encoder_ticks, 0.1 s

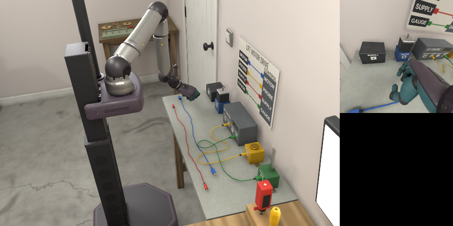R joints -43 62 0 115 46 -42 35, 448 251 73, 21 36 -91, 86 -51 0, 14, tips 17 26 107, 17 67 108, 6 43 74, -10 40 66, -22 39 60. Torso joints 827. Base. Camera 83 -1287 1044, 12 82 -56, 98 -19 -7
1564,2757,2051,3359,2573,1570,2442,14,17,26,107,17,67,108,6,43,74,-10,40,66,-22,39,60,827,0,0,2048

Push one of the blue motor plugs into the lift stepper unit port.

1538,2790,2075,3325,2469,1561,2427,14,17,26,107,17,67,108,6,43,74,-10,40,66,-21,39,60,827,0,0,2048
